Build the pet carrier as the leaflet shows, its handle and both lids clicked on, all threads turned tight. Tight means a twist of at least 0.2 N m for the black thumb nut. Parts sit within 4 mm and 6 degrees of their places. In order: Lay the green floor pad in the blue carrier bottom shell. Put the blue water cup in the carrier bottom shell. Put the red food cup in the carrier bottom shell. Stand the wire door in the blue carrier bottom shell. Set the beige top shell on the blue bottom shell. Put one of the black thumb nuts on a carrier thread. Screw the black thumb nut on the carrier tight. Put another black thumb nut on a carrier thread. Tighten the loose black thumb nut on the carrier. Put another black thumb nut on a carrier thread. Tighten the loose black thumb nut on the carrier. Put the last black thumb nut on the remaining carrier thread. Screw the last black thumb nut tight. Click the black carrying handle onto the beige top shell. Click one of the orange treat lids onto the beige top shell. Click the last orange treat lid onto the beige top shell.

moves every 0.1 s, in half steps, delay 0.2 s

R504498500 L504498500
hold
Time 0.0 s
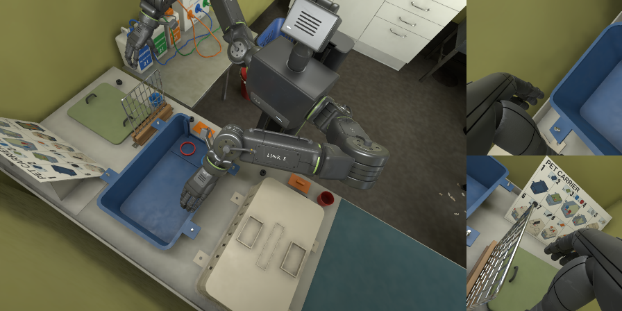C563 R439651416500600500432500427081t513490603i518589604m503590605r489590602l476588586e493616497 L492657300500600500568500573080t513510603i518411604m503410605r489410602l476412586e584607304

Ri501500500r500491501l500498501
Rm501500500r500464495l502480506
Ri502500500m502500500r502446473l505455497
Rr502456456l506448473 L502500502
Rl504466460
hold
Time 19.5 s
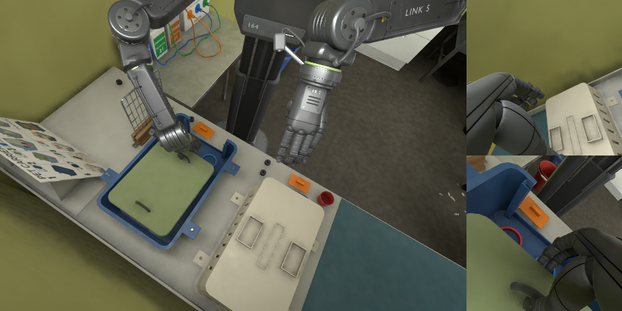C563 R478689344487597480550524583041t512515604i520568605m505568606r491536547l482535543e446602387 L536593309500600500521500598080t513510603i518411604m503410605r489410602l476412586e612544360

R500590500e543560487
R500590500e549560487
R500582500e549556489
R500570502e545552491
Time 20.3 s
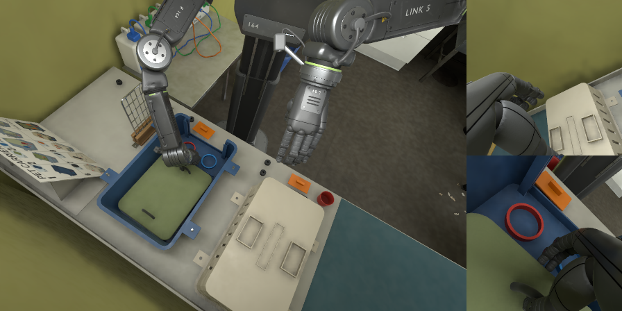C563 R478714344488597481551523583041t512514604i520568605m505568606r491536547l482535543e459619385 L536593309500600500521500598080t513510603i518411604m503410605r489410602l476412586e612543359

hold
hold
hold
hold
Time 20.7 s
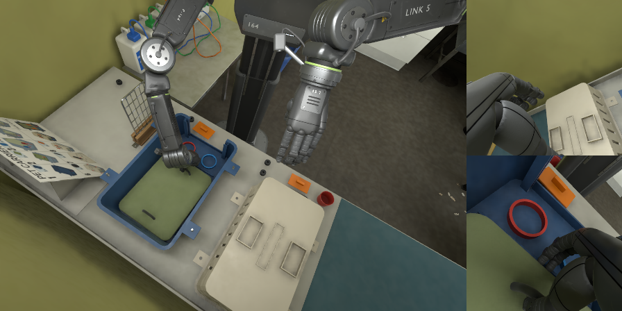C563 R478716344488597481551523583041t512515604i520568605m505568606r491536547l482535543e460620385 L536593309500600500521500598080t513510603i518411604m503410605r489410602l476412586e612543360

hold
R500498504
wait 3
R500502502
R500508502
R502512504500498500500
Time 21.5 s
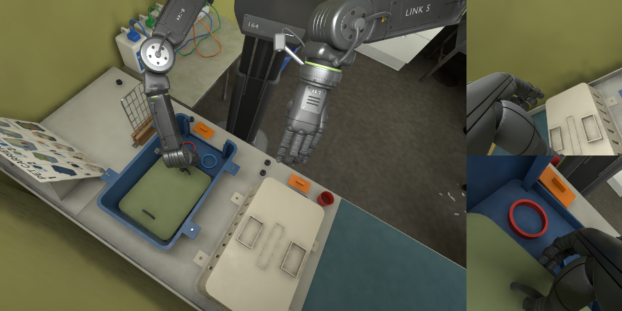C563 R478716344488597481551523583041t512515604i520568605m505568606r491536547l482535543e460620386 L536593309500600500521500598080t513510603i518411604m503410605r489410602l476412586e612543359

R502512504
R502508504t503518496m500487496
hold
hold
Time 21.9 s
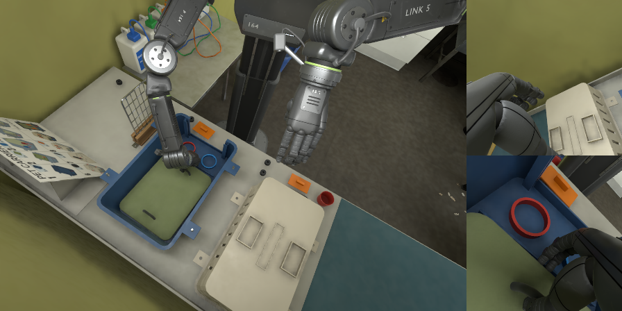C563 R478718344488597481550522584040t513515604i520568605m505567605r491536547l482535543e462622386 L536593309500600500521500598080t513510603i518411604m503410605r489410602l476412586e612543360

hold
R500496502506500498500t500513498i499491499m500491498
R500494502512500493500t500504500i500497500m500497500
R502492500517500489500t500499500i500501500m500501500
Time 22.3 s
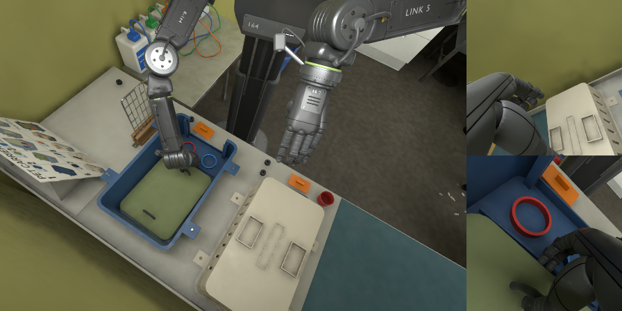C563 R478718344488598481550522584040t514515604i520568605m506567605r491536547l482535543e462622386 L536593309500600500521500598080t513510603i518411604m503410605r489410602l476412586e612543359

R502492502521500489500t500499500i500501500m500501500
R504494506519500489500t500498500i500502500m500502500
R504492506t500498500i500503500m500503500
R504490504t500493500i500506500m500506500r500499501l500499501e529500486
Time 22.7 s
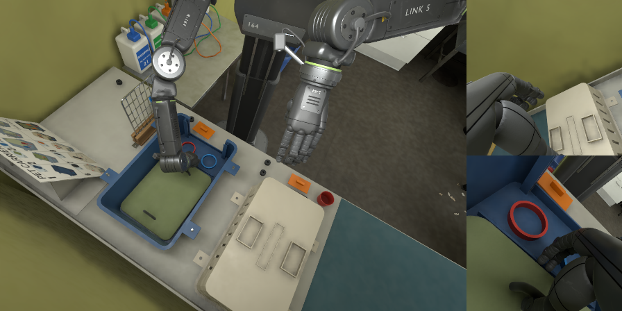C563 R478718344494599492551510585043t514513604i520569605m506568605r491536547l482535543e472627384 L536593309500600500521500598080t513510603i518411604m503410605r489410602l476412586e612543359

R502486504502500500500t499489501i500508500m500508500r500500503l500500502e503486488
R498472502t499489501i500506500r500499504l500499503
R498456504t499494500l501498505
R498440506r501498504
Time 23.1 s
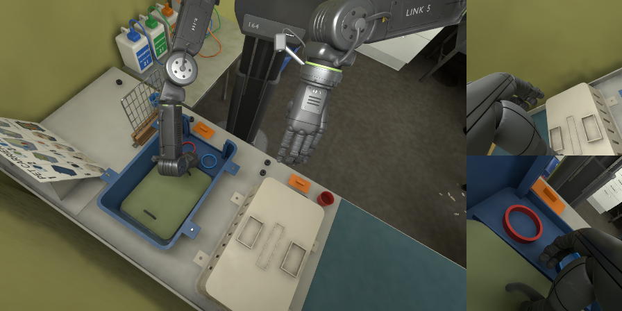C563 R479716344496600495551506586059t514505605i520576606m506575606r491536549l481535544e473625382 L536593309500600500521500598080t513510603i518411604m503410605r489410602l476412586e612543360

R500430506l500500502
R502438506r500499503l500500501
R502452504l500500501
R502472504r500500502l501499502
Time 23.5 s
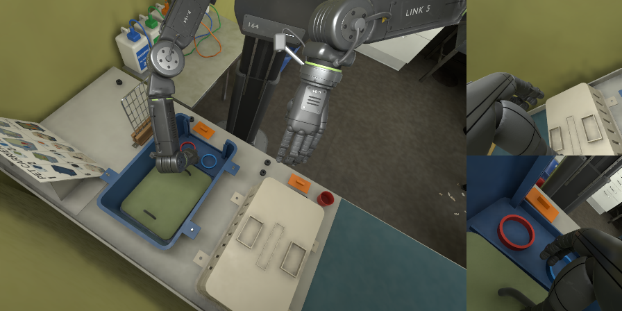C563 R478706344496600495551506586064t513501604i520577606m506578605r492534554l482533548e462615382 L536593309500600500521500598080t513510603i518411604m503410605r489410602l476412586e612543360

hold
hold
R500496502
hold
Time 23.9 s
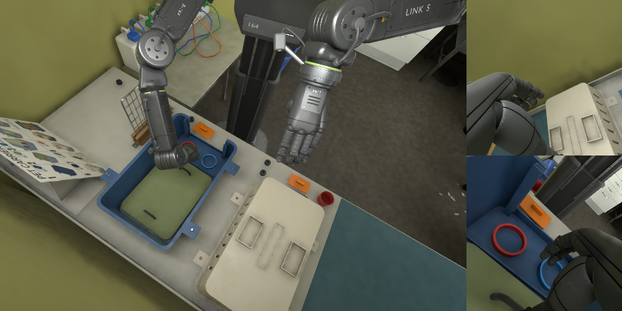C563 R478703345496600496551506586064t513501604i520577606m506578605r492533556l482532550e459613382 L536593309500600500521500598080t513510603i518411604m503410605r489410602l476412586e612543360

hold
R502492502e506492494
R502470500e497472490
R504438500e485442487
R502420502500500498500e475428492
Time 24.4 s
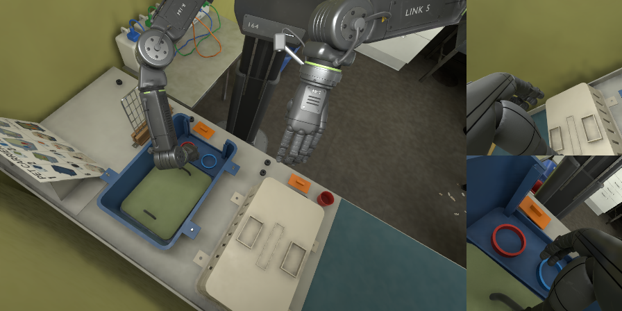C563 R479701344496600496551506586064t513501604i520577606m506578605r492533556l482532550e459611381 L536593309500600500521500598080t513510603i518411604m503410605r489410602l476412586e612543360

R500432506502500498500e482438495
R499458508
hold
hold
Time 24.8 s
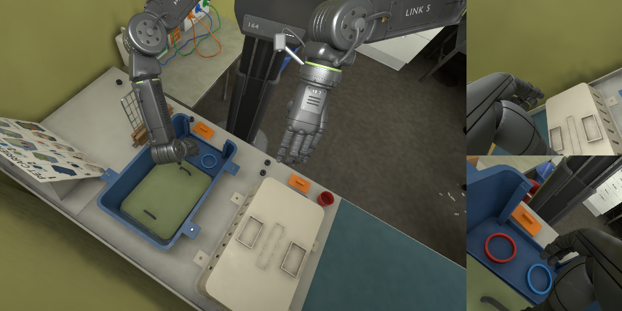C563 R479691345497600496551505586064t513501604i520577606m506578605r492533556l482532550e455600381 L536593309500600500521500598080t513510603i518411604m503410605r489410602l476412586e612543360

hold
hold
hold
R498498504500502500500
R489498511500510500500
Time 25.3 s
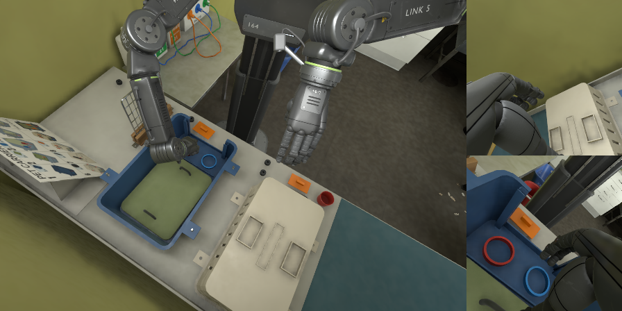C563 R478690345497600496551505586064t513501604i520577606m506578605r492533556l482532550e455600381 L536593309500600500521500598080t513510603i518411604m503410605r489410602l476412586e612543360

R473494522502524500500
R454490535502542500500e435502549
R439482550504558500500e411502574
R426472559504572500500e397496599
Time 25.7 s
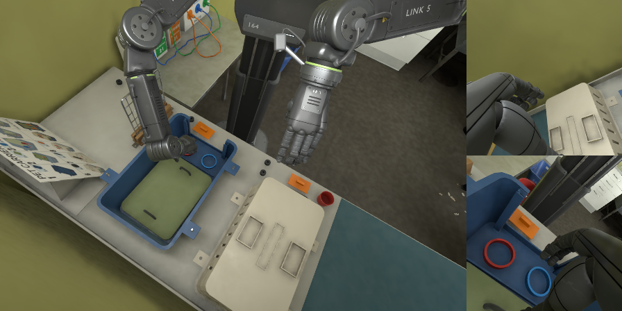C563 R474689348497600498564504577064t513501604i520577606m506578605r492533556l482532550e450599384 L536593309500600500521500598080t513510603i518411604m503410605r489410602l476412586e612543360

R416460566502580500500e392494620
R414448568502586500500e397484637
R416438568500588498500e408484651
R422430563500584498500e426480651
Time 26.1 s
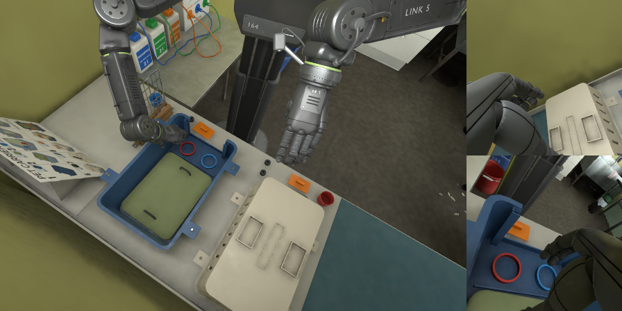C563 R460683359496600501591503540064t513501604i520577606m506578605r492533556l482532550e432598403 L536593309500600500521500598080t513510603i518411604m503410605r489410602l476412586e612544360

R432430559498576498500e446482642
R443438550498564500500e464484621
R457450539498550500500
R474466526500532500500
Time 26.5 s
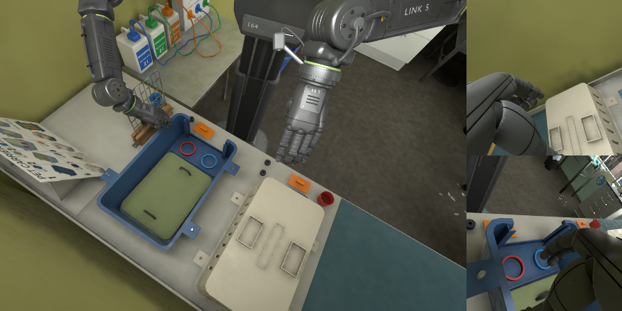C563 R450673367497600501600503502064t513501604i520577606m506578605r492533556l482532550e421594428 L536593309500600500521500598080t513510603i518411604m503410605r489410602l476412586e612543359

R487480515
hold
hold
hold
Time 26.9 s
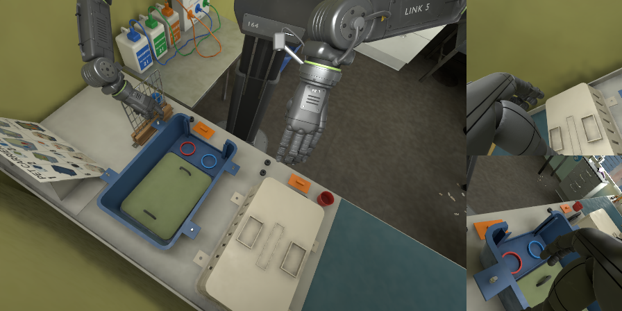C563 R446669370498600501599503488064t513501604i520577606m506578605r492533556l482532550e419592436 L536593309500600500521500598080t513510603i518411604m503410605r489410602l476412586e612543359

hold
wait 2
R504500502
R506500502
hold
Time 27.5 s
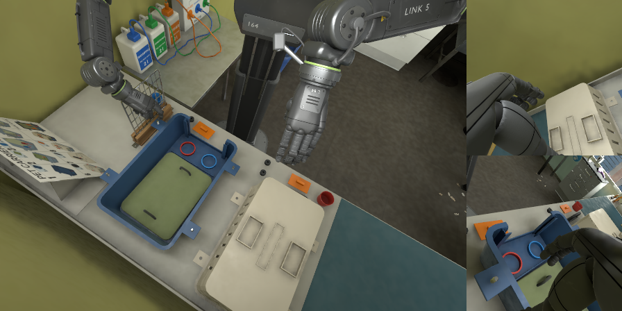C563 R446669370498600501599502488064t513501604i520577606m506578605r492533556l482532550e419592436 L536593309500600500521500598080t513510603i518411604m503410605r489410602l476412586e612543359

hold
hold
R502482502t500498500i500503500m500503500
R500462502498502500500t500495500i500505500m500505500
R492432499498506500500
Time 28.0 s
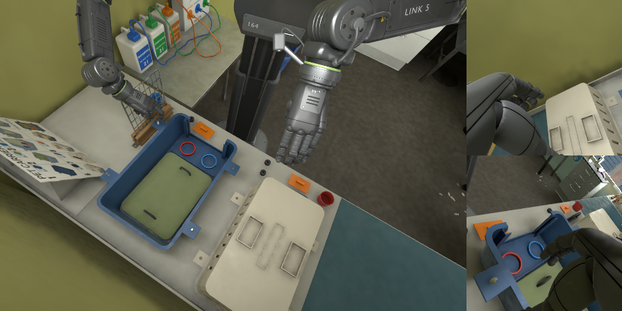C563 R446669370498600501599502489064t513501604i520578606m506578605r492533556l482532550e419592436 L536593309500600500521500598080t513510603i518411604m503410605r489410602l476412586e612543359

R480412497500512500500
R449416493500528500500
R421438489500544498500
R395484485500560498500
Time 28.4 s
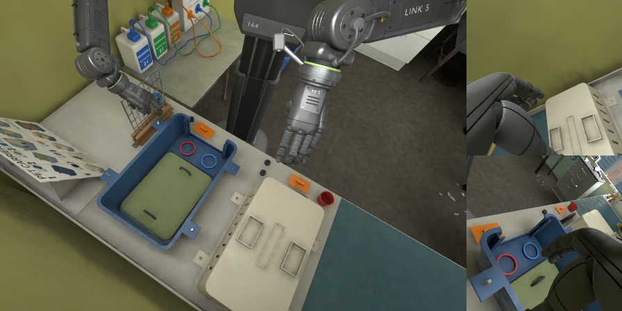C563 R443656370498600500598502482074t513496604i520583605m506582605r492533556l482532550e419590441 L536593309500600500521500598080t513510603i518411604m503410605r489410602l476412586e612543359

R383530484498568498500
R385578492498568500500
R394610499498566500500
R406630510500564500500
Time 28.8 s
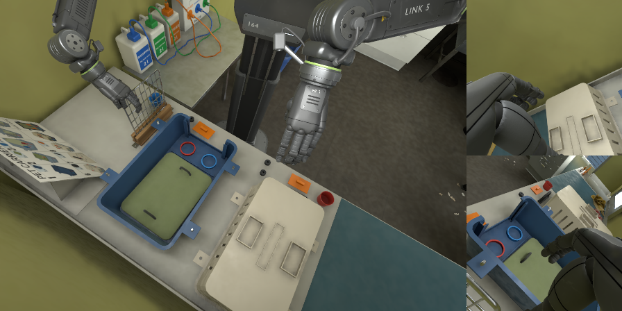C563 R424658367500600501586500448074t513496604i520583605m506582605r492533556l482532550e419590444 L536593309500600500521500598080t513510603i518411604m503410605r489410602l476412586e612543359

R417638522498562502500
R434640539498560502500
R454636559498558504500
R484624585500552502500
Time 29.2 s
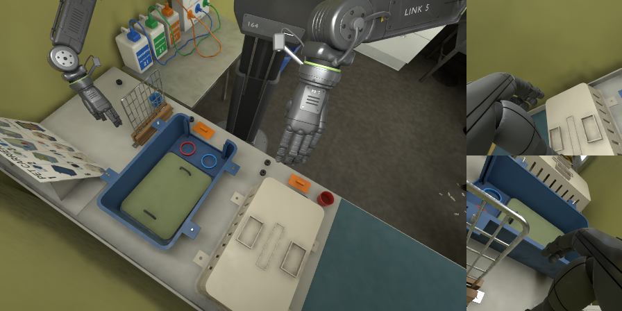C563 R411677368501600500565499424074t513496604i520583605m506582605r492533556l482532550e419596442 L536593309500600500521500598080t513510603i518411604m503410605r489410602l476412586e612543359

R509608604500546502500
R525582601500534502500
R530560586500524502500
R531544572500516502500
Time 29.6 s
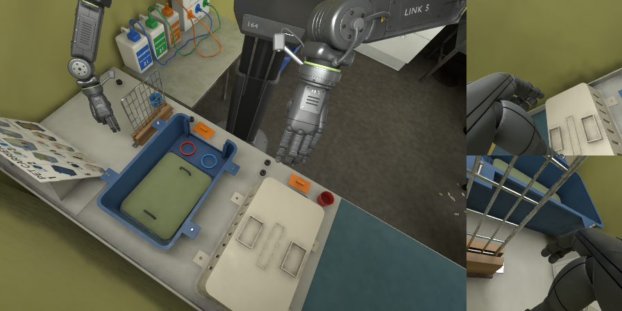C563 R409699384501600500539499408074t513496604i520583606m506582605r492533556l482532550e420600448 L536593309500600500521500598080t513510603i518411604m503410605r489410602l476412586e613543359

R526538558500512502500
R519532549
R514524533500506500500
hold
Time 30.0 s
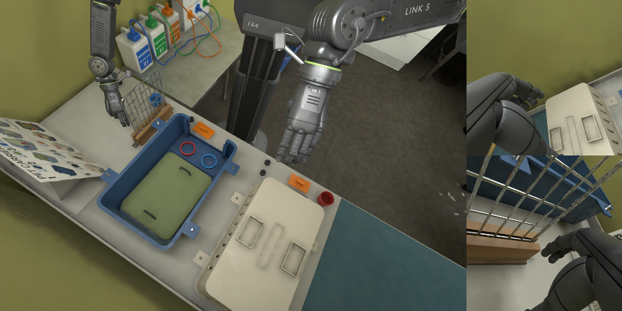C563 R413706394500600500531500405074t513496604i520583606m506582605r492533556l482532550e422603456 L536593309500600500521500598080t513510603i518411604m503410605r489410602l476412586e612543359

hold
hold
hold
hold
